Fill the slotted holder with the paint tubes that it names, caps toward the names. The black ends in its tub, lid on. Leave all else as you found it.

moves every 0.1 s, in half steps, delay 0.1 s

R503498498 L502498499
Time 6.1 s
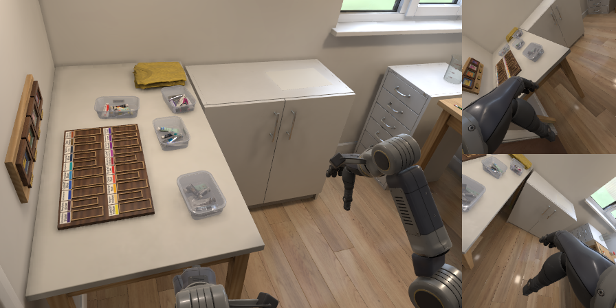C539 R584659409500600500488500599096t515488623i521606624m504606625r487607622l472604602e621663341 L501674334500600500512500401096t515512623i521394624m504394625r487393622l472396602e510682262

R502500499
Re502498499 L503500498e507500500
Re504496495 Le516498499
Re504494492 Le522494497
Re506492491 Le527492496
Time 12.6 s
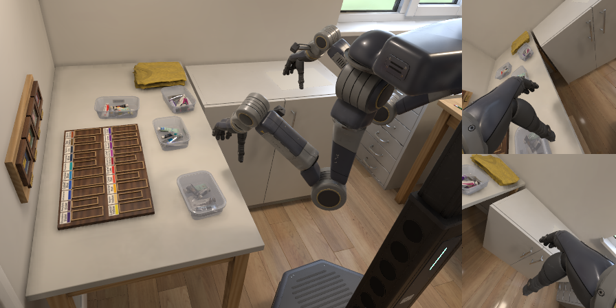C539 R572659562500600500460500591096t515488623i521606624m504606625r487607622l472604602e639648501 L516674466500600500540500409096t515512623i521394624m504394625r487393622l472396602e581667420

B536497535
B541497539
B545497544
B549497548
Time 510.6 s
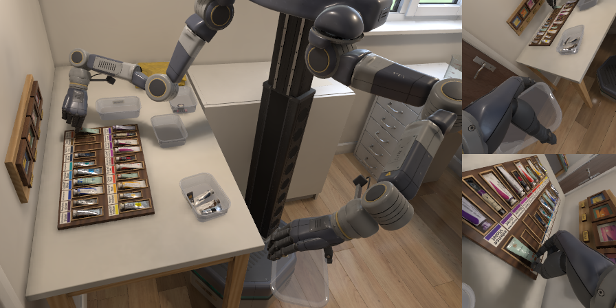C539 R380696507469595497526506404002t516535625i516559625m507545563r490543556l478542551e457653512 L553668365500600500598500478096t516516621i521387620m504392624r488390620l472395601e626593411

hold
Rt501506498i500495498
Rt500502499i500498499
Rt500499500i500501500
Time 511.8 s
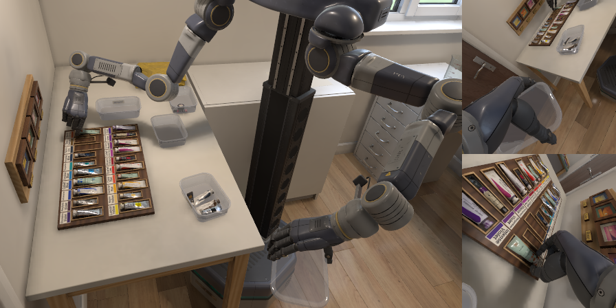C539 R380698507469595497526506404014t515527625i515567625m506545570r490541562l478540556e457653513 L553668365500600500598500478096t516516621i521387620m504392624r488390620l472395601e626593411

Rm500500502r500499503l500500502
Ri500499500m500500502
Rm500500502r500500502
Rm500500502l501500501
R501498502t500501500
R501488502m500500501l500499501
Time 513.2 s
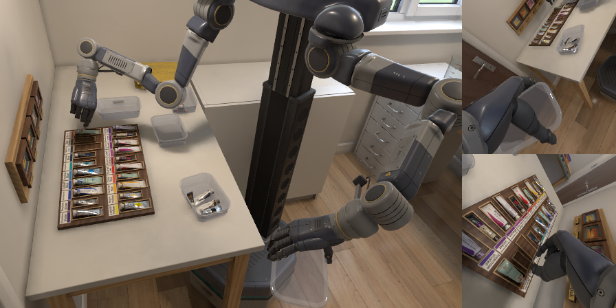C539 R395683499468595497532508406009t515530624i515564625m506543574r490540566l479539559e467656508 L553668365500600500598500478096t516516621i522387620m504392624r488390620l472395602e626593411

R607500440504486502500
R607500440504486502500
R607502440503484501500
R606502438503484501500
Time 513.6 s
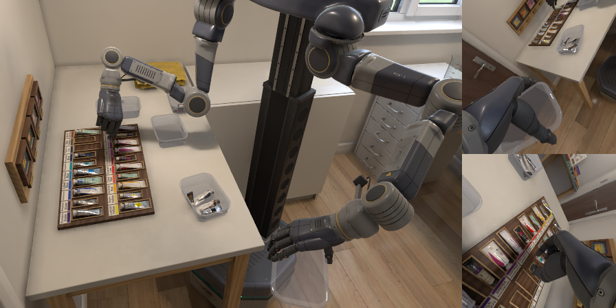C539 R421683483466594496544512411011t515529624i515565626m507543574r490540566l479539559e491665518 L553668365500600500598500478096t516517621i522387620m504392624r488390620l472396603e626593411

R606500438503486501500
R607500440503486501500
R607500440503486501500
R607500440502486503500
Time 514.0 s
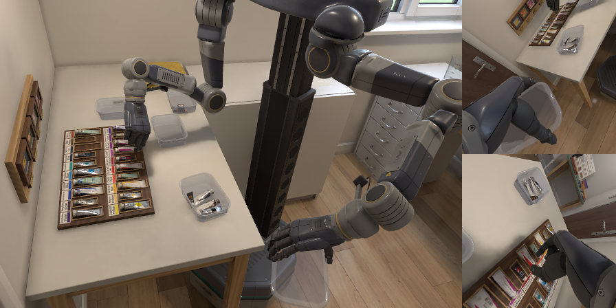C539 R445683469466594496553516417011t515529624i515565626m507543574r490540566l479539559e498667531 L553668365500600500598500478096t516517621i522387620m504392624r488390620l472396603e626593410

R607500440502484503500
R607500440501484502500
R606500438501486502500
R607500440504486502500
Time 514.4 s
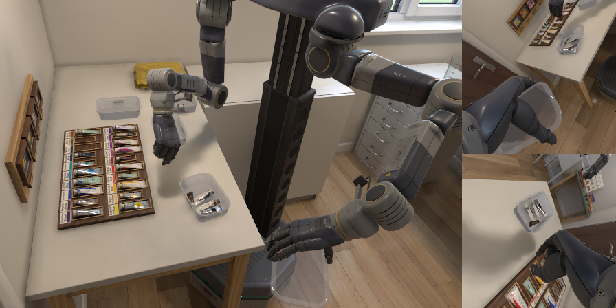C539 R468684455464593494562519424011t515529624i515565626m507543574r490540566l479539559e498667534 L553668365500600500598500478096t516517621i522387620m504392624r488390620l472396603e626593410

R605502441504486502500 Ll500503502
R598508446501486502500
R586516452499488503500e513498469
R559518470501492502500 Ll500502501
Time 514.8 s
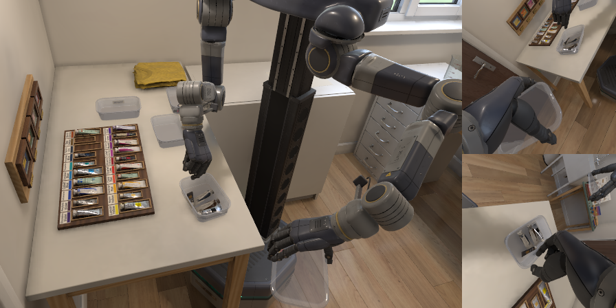C539 R491685442462592493569523431011t515529624i515565626m507543574r490540566l479539559e499667527 L553668365500600500598500478096t516517621i522387620m504392624r488390620l473397603e626593410

R533514485500494500500
hold
R501502502
hold
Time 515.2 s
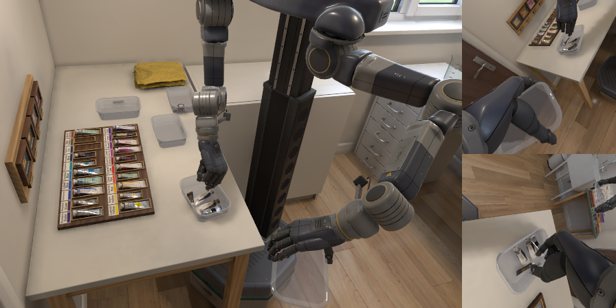C539 R497688438462592492571523434011t515529624i515565626m507543574r490540566l479539559e500667526 L553668365500600500598500478096t516517621i522387620m504392624r488390620l473397603e626593410

hold
R499498503
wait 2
R501498502501502494500t500496500i500503500
R503498498505506487500
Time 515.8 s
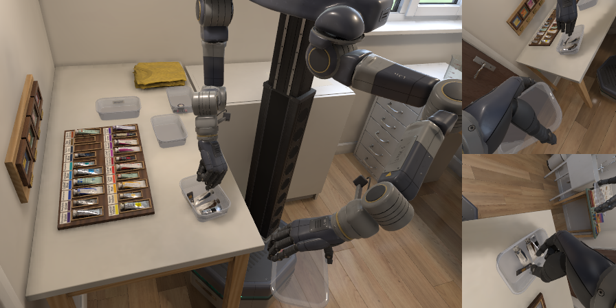C539 R497688438462592492571523434011t515529624i515565626m507543574r490540566l479539559e500667526 L553668365500600500598500478096t516517621i522387620m504392624r488390620l473397603e626593410

R509498492513514469500t500497500 Ll499501501
R514496485520520451500
R514496485520522443500
R513498487518520444500 Ll499504502
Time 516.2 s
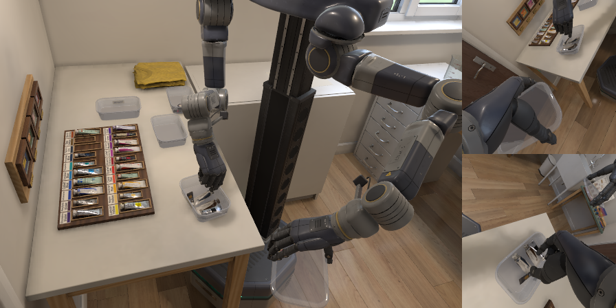C539 R500687436489599505568511427016t515525624i516568626m507543575r490540566l479539559e501665516 L553668365500600500598500478096t516517621i522387620m504392624r488390620l473396602e626593410

R510500493511514459500
R506498498504508478500 Ll499502501
R503498501502504492500
hold
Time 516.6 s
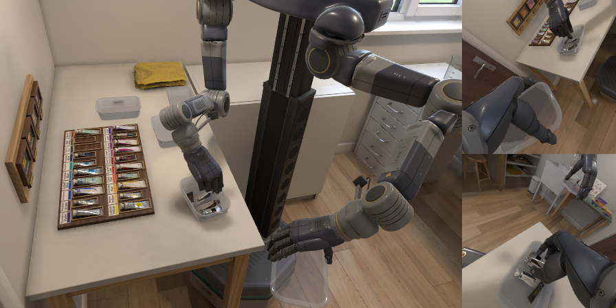C539 R503687434515598512563500422016t515525624i516568626m507543575r490540566l479539559e501664514 L553668365500600500598500478096t516517621i522387620m504392624r488390620l472396602e626593411

R499500503
R499500503500500500500
hold
hold
R496502512
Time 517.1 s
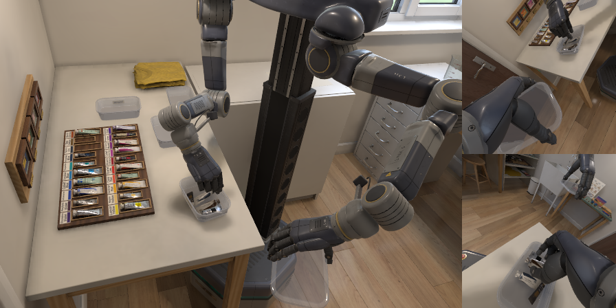C539 R503687434516598513562500421016t515525624i516568626m507543575r490540566l479539559e501664513 L553668365500600500598500478096t516517621i522387620m504392624r488390620l472395602e626593410

R494506523
R490518536 Ll500501501
R486530541500498500500
R490540531
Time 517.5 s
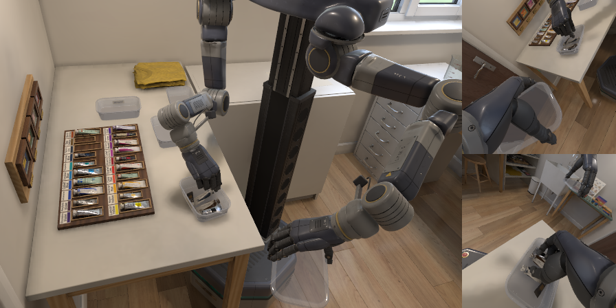C539 R501691441516598513562500422016t515525624i516568626m507543575r490540566l479539559e500666520 L553668365500600500598500478096t516516621i522387620m504392624r488390620l473395602e626593411

R495546513 Li500532507l500504502
R501542504
R501534502
R501522502 Ll499501501
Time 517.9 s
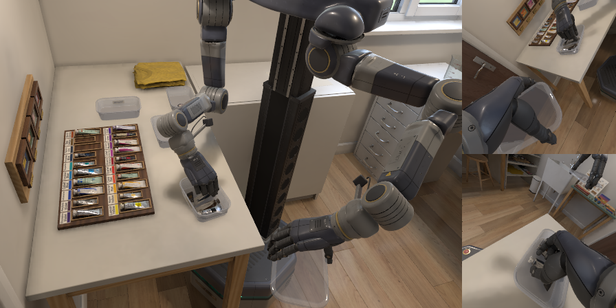C539 R501701442516598513563500422016t515525624i516568626m507543575r490540566l479539559e500667524 L553668365500600500598500478096t516517621i522387620m504392624r488390620l473396602e626593410

R499510503
hold
R499500503 Ll500504502
Rt500504500i500495500
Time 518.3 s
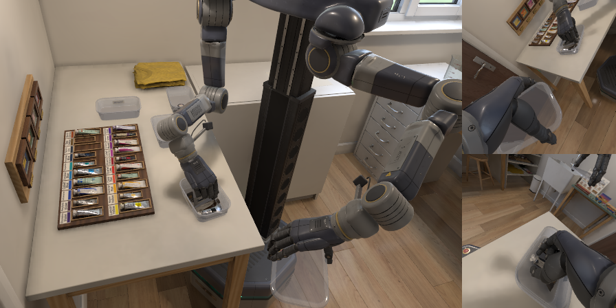C539 R501702442516598513563500422016t515525624i516568626m507543575r490540566l479539559e500667524 L553668365500600500598500478096t516516621i522387620m504392624r488390620l473395602e626593410

Rt500505500
Rt500505500i500494500 Ll499501501
Rt500504500i500494500
Rt500504500i500494500
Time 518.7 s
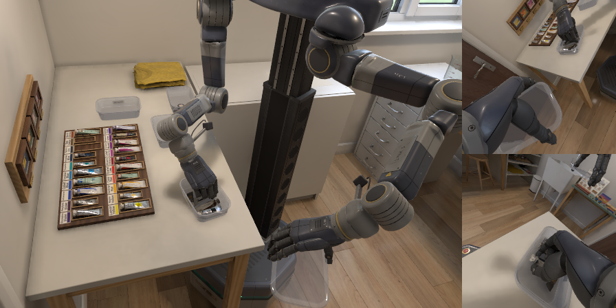C539 R501702442516598513563500422008t515530624i515563626m507543575r490540566l479539559e500667524 L553668365500600500598500478096t516516621i522387620m504392624r488390620l472395602e626593410

Rt500501500i500497499 Ll500504502
Rt501505498i501493497m500500498r500501499
Rt501509497i502490496m500500497r500500497l501500497
Ri501491497m500500497 Li499533507l499501501
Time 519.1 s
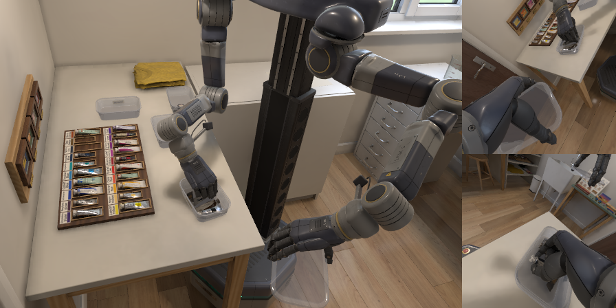C539 R501702442516598513563500422007t515530624i516560625m507544573r490540564l479539558e500667524 L553668365500600500598500478096t516517621i522387620m504392624r488390620l473396602e626593410

Rt501510498i501492498m500500497r500500497
Rm500500497r500500497l501501497
Rm500500497 Ll500504502
Rm500500497r500500497
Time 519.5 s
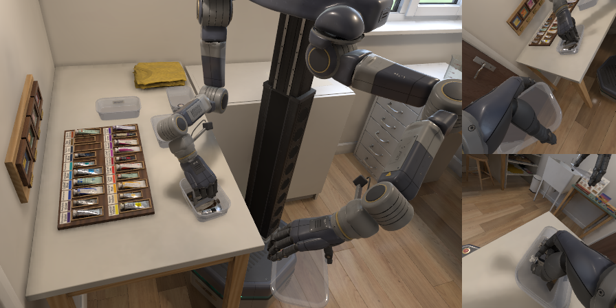C539 R501702442516598513563500422007t515530624i516560625m507544569r490540561l479540555e500667524 L553668365500600500598500478096t516516621i521387620m504392624r488390620l472396602e626593410

R501498502m500500497r500500497l500500498
R499488503 Ll500501501
R501474504m500500497r500501498l500501498
R502450503
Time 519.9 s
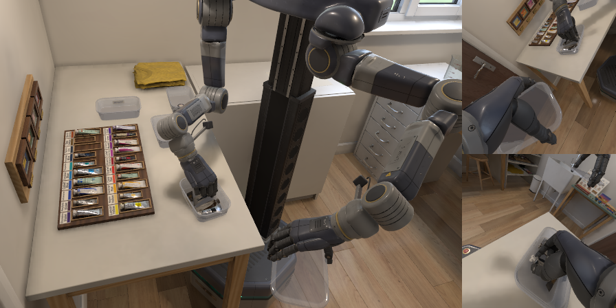C539 R501699442516598513563500422007t515531624i516560625m507544566r491540558l479540552e500667524 L553668365500600500598500478096t516516621i521387620m504392624r488390620l473395602e626593410

R502428503m500500497l500501499 Ll499503502
R496424508500506500500m500501498r499501499e509494477
R491432508500510500500
R493460507r499501499l500501499 Ll500504502
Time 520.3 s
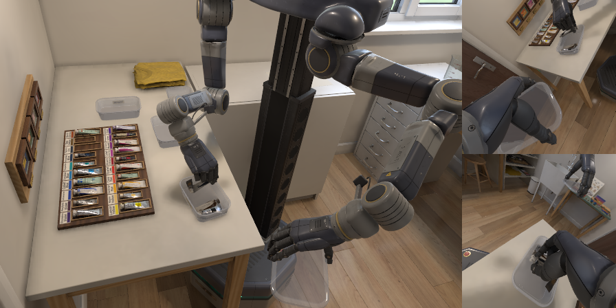C539 R500686443516598512560500420007t515531624i515560625m507545563r490541557l479541552e500666521 L553668365500600500598500478096t516516621i521387620m504392624r488390620l472396602e626593410

R496486505500502500500
Li500533507l500503501
Rr500502499 Ll500501501
hold
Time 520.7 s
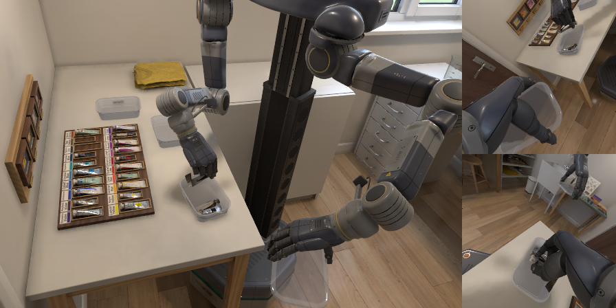C539 R500683443517598512559500419007t515531624i515560625m507545563r490542556l478542551e501666519 L553668365500600500598500478096t516516621i521387620m504392624r488390620l472395602e626593410

hold
R502500503
R503502505
R507504507498500501500
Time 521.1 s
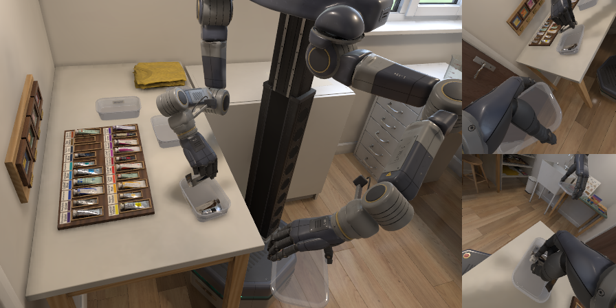C539 R500683443517598512559500419007t515531624i515560625m507545563r490543556l478542551e501666520 L553668365500600500598500478096t516516621i521387620m504392624r488390620l472395602e626593410

R509506510
R515508514497500502500 Ll499503502
R517512515
R518516517498500504500
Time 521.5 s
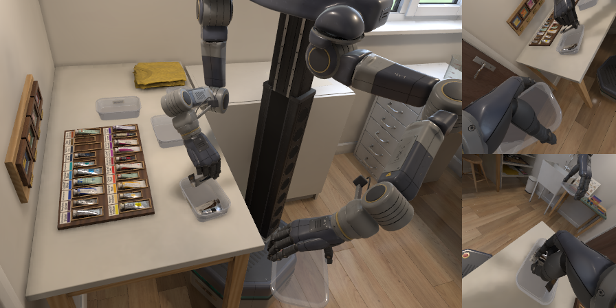C539 R503685446515598511559500419007t515531624i515560625m507545563r490543556l478542551e500667525 L553668365500600500598500478096t516516621i521387620m504392624r488390620l472396602e626593410

R517518515
R516518513
R513518513
R509516510
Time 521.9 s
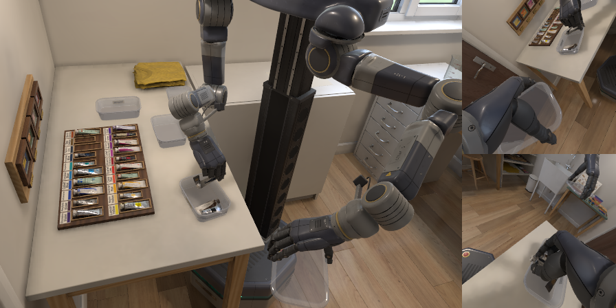C539 R507689448514599510559500419007t515531624i515560625m507545563r490543556l478542551e499667531 L553668365500600500598500478096t516516621i521387620m504392624r488390620l472396602e626593410

R507512507501500497500
R502506503506500491500
R497502499512500485500
R493498497514500481500
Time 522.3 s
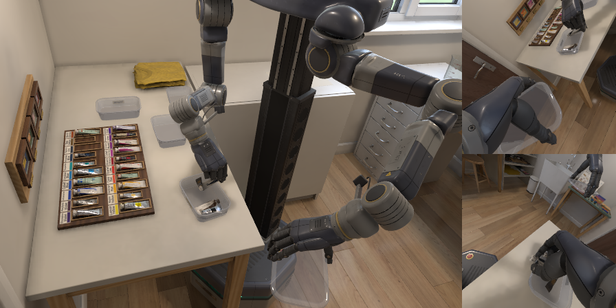C539 R507691449520597514559500419007t515531624i515560625m507545563r490543556l478542551e499667530 L553668365500600500598500478096t516516621i521387620m504392624r488390620l472396602e626593410

R493498497517500479500
R491500497519500478500
R489502495520500477500
R491502494520500477500
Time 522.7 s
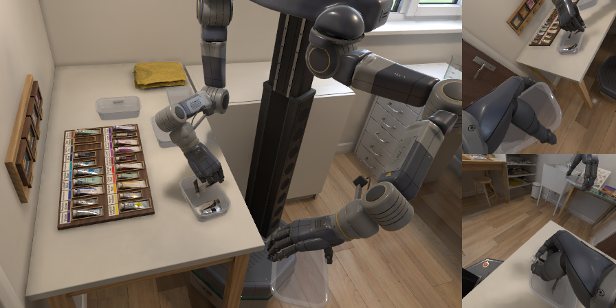C539 R506691448536589528559501419007t515531624i515560625m507545563r490543556l478542551e500666520 L553668365500600500598500478096t516516621i521387620m504392624r488390620l472396602e626593410

R489502495520500477500
R489504495519502478500
R489504495517502479500
R491504497514500481500
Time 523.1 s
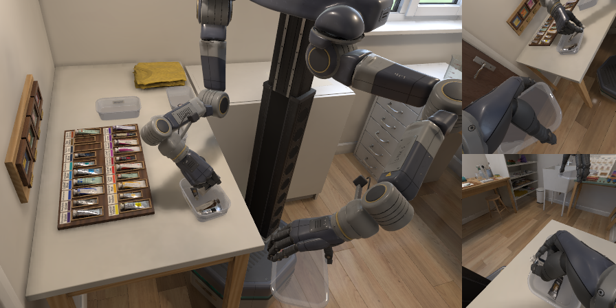C539 R504691446551577540559503419007t515531624i515560625m507545563r490543556l478542551e499663511 L553668365500600500598500478096t516516621i521387620m504392624r488390620l472396602e626593411

R492504496510500486500
R496502498504500492500
R499498503
R503494505
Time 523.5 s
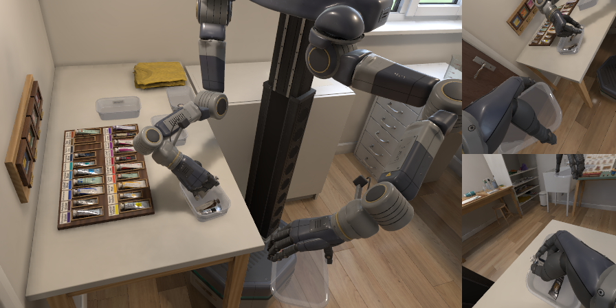C539 R504692446556571543559502419007t515531624i515560625m507545563r490543556l478542551e498662507 L553668365500600500598500478096t516516621i521387620m504392624r488390620l472396602e626593411

R506492508
R509486510498500504500
R515480514496500508500
R518472517490500514500
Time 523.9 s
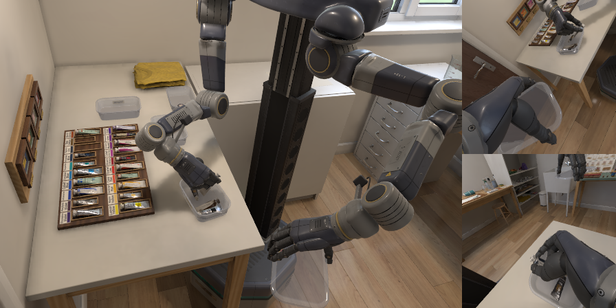C539 R506689447554573542559503419007t515531624i515560625m507545563r490543556l478542551e499663510 L553668365500600500598500478096t516516621i521387620m504392624r488390620l472396602e626593411

R517466518483500518500
R515464514481500522500
R513466513481500522500
R509472510483498521500
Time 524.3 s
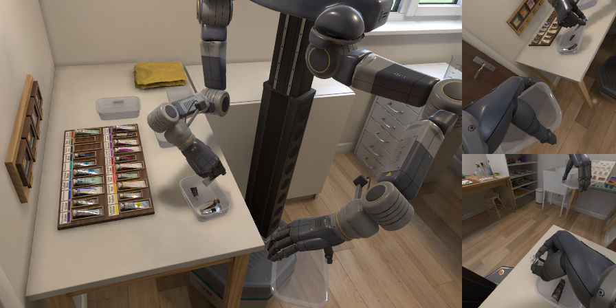C539 R509682450541586531559502419007t515531624i515560625m507545563r490543556l478542551e501665518 L553668365500600500598500478096t516516621i521387620m504392624r488390620l472396602e626593411

R507480507485500517500
R504490507491500508500
R501496504t500510497i501492498
hold
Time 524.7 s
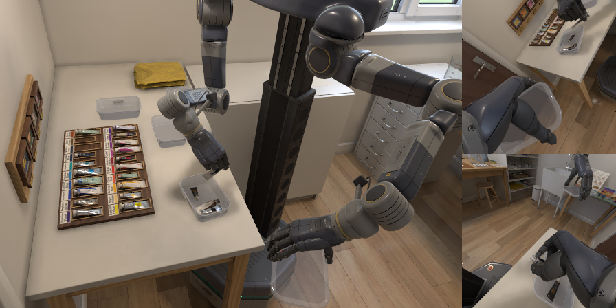C539 R509680450534591525559501419007t515531624i515561626m507545563r490543556l478542551e501666521 L553668365500600500598500478096t516516621i521387620m504392624r488390620l472396602e626593410

hold
hold
R493500504500506500500
R484500508500514500500
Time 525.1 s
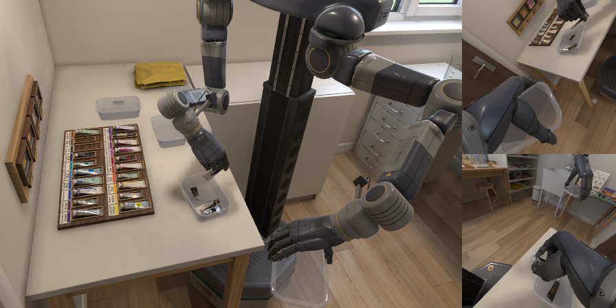C539 R509680450534591525558501419007t514531624i515561626m507545563r490543556l478542551e501666521 L553668365500600500598500478096t516516621i521387620m504392624r488390620l472396602e626593410

R461498517499532503500
R439498524499548503500
R425500532498562501500
R419500533498568501500
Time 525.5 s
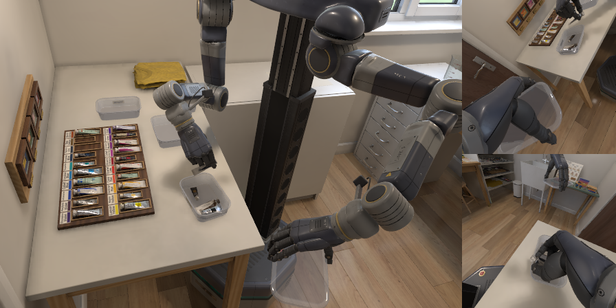C539 R499680453539591515533501406007t514531624i515561626m507545563r490543556l478542551e499667529 L553668365500600500598500478096t516516621i521387620m504392624r488390620l472396602e626593410

R416498533499570503500
R416500533501570504500e490490589
R416500533499572503500
R418500532499572503500
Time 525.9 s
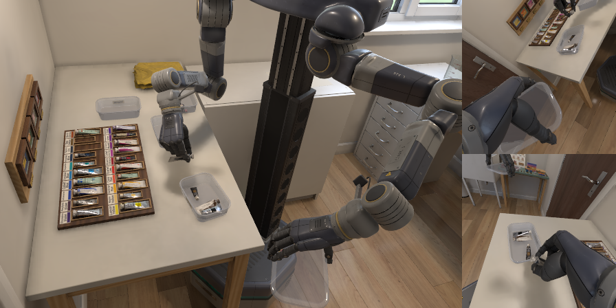C539 R478680460538592490473501404007t514531624i515561626m507545563r490543556l478542551e497665553 L553668365500600500598500478096t516516621i521387620m504392624r488390620l472396602e626593410

R419500533501570502500
R420498532502570503500 Lt494468503i501533507r500514504l501502501
R419498530502572503500
R421500529501572502500
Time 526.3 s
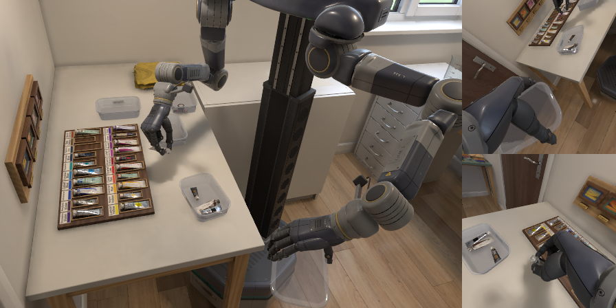C539 R462680465528593475432501426007t514531624i515561626m507545563r490543556l478542551e498663561 L553668365500600500598500478096t516517621i522387620m504392624r488390621l473396602e626593410

R421500529501572502500
R419500530501572502500 Lr501516504l499501501
R419500530503572501500t502509497
R420500528503570501500
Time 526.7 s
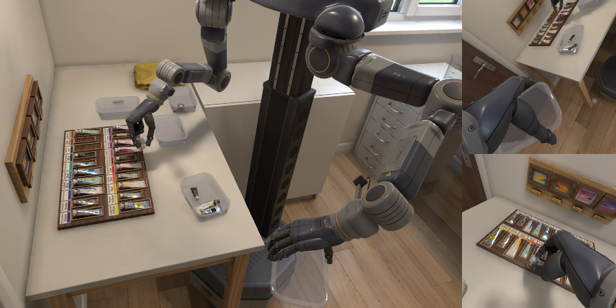C539 R442680472508593465402501479007t514531624i515561626m507545563r490543556l478542551e501664557 L553668365500600500598500478096t516517621i522387620m504392624r488390621l473396602e626593410

R420500528503570501500
R420500528504572499500
R420498528504572499500
R420500525504572499500
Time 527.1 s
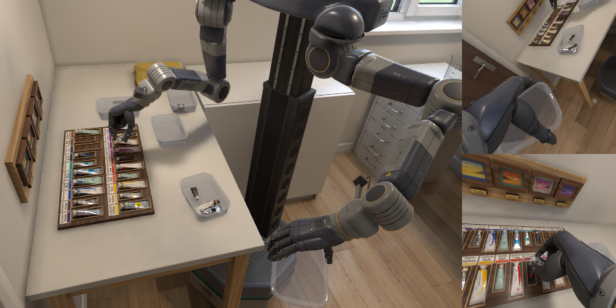C539 R423680477490594468405501532007t515531624i515561626m507545563r490543556l478542551e499667540 L553668365500600500598500478096t516517621i522387620m504392624r488390621l472395602e626593410

R420506525504572499500
R419514526502572499500e476488386
R419528526502572499500
R422540524503570498500
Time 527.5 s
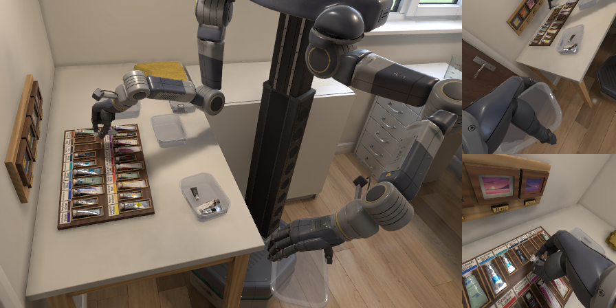C539 R405683483476595479436501577007t515531624i515561626m507545563r490543556l478542551e494665515 L553668365500600500598500478096t516517621i522387620m504392624r488390621l472395602e626593410

R425544524503564498500
R434540520502556499500
R456528513500538500500
R477514508500520500500
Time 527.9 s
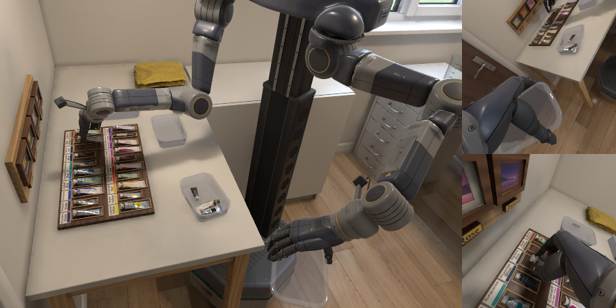C539 R390691487471595491472500596007t515531624i515561626m507545563r490543556l478542551e483657500 L553668365500600500598500478096t516517621i522387620m504392624r488390621l472395602e626593411

R493504507500508500500
hold
R501500502
hold
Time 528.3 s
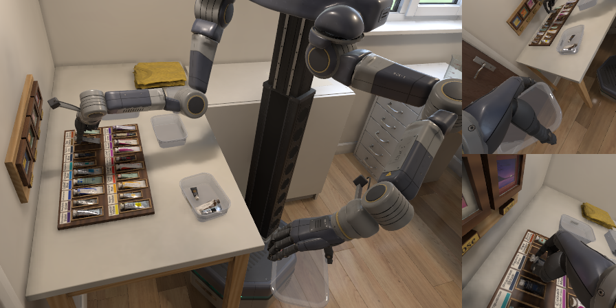C539 R390692488471595493475500597007t515531624i515561626m507545563r490543556l478542551e481657499 L553668365500600500598500478096t516517621i522387620m504392624r488390621l472395602e626593411

hold
hold
hold
R498504501499496498500
R497510499498492497500
